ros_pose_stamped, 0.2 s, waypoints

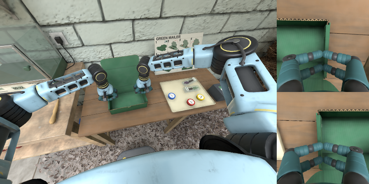R 482 -123 80, 0 0 -100, -3 100 0, 0, tips 19 -6 109, 19 7 109, -19 7 109, -19 -7 109. L 475 100 80, 0 0 -100, -3 100 0, 0, tips 19 6 110, 19 -7 109, -19 -7 109, -19 7 110. Base. Head -12 54. Camera 126 -15 592, 57 -12 -81, -21 -98 0
right_pose: {position: {x: 0.4824, y: -0.1226, z: 0.0805}, orientation: {x: -0.013, y: 1.000, z: 0.001, w: 0.002}}
right_gripper: {position: 0.0000}
right_thumb: {thumb_x: 0.0186, thumb_y: -0.0065, thumb_z: 0.1094}
right_index: {index_x: 0.0186, index_y: 0.0070, index_z: 0.1093}
right_middle: {middle_x: -0.0186, middle_y: 0.0072, middle_z: 0.1090}
right_ring: {ring_x: -0.0186, ring_y: -0.0074, ring_z: 0.1090}
left_pose: {position: {x: 0.4747, y: 0.1001, z: 0.0799}, orientation: {x: 0.015, y: -1.000, z: 0.002, w: 0.000}}
left_gripper: {position: 0.0000}
left_thumb: {thumb_x: 0.0185, thumb_y: 0.0060, thumb_z: 0.1096}
left_index: {index_x: 0.0186, index_y: -0.0075, index_z: 0.1095}
left_middle: {middle_x: -0.0186, middle_y: -0.0071, middle_z: 0.1094}
left_ring: {ring_x: -0.0186, ring_y: 0.0068, ring_z: 0.1095}
base: {forward: 0.0000, left: 0.0000, turn_left: 0.000}
head: {pan: -0.210, tilt: 0.943}

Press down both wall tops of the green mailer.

right_pose: {position: {x: 0.4824, y: -0.1226, z: 0.0805}, orientation: {x: -0.007, y: 1.000, z: 0.003, w: 0.001}}
right_thumb: {thumb_x: 0.0186, thumb_y: -0.0041, thumb_z: 0.1078}
right_index: {index_x: 0.0186, index_y: 0.0033, index_z: 0.1076}
right_middle: {middle_x: -0.0186, middle_y: 0.0038, middle_z: 0.1073}
right_ring: {ring_x: -0.0186, ring_y: -0.0039, ring_z: 0.1073}
left_thumb: {thumb_x: 0.0185, thumb_y: 0.0037, thumb_z: 0.1082}
left_index: {index_x: 0.0186, index_y: -0.0041, index_z: 0.1074}
left_middle: {middle_x: -0.0186, middle_y: -0.0038, middle_z: 0.1073}
left_ring: {ring_x: -0.0186, ring_y: 0.0035, ring_z: 0.1075}
base: {forward: 0.0009, left: 0.0004, turn_left: 0.000}
